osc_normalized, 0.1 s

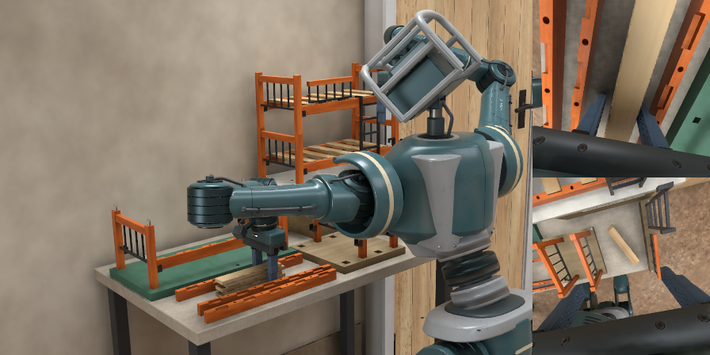R 329 -209 1121, -1 0 -100, 0 -100 0, 110. L 297 281 799, 0 0 -100, 100 0 0, 44. Base. Camera -951 1209 1406, 78 -59 -23, -61 -79 -4

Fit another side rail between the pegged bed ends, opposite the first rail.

[0.000, 0.000, 0.000, 0.000, 0.000, 0.000, -1.00, 0.001, 0.006, 0.104, 0.000, 0.000, 0.000, 0.19, 0.000, 0.000, 0.000]
